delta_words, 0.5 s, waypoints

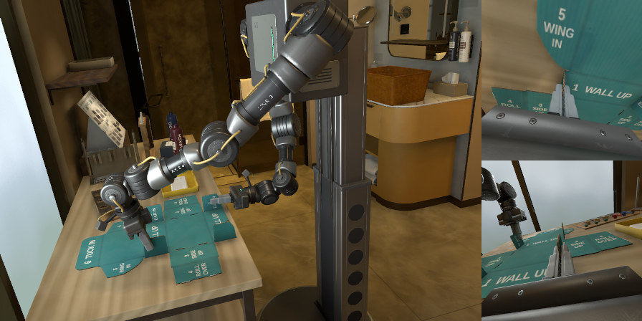R -157 600 1213, -97 -5 -26, -26 0 97, 2. L -332 598 948, 22 97 11, -25 -6 97, 2. Base. Camera 641, -3 35 94, 100 9 0

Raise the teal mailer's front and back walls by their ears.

R left 13 up 9 near 2 tipaway 5 tipright 15 close 2 L right 5 up 6 near 1 tipleft 7 close 2 B500500500
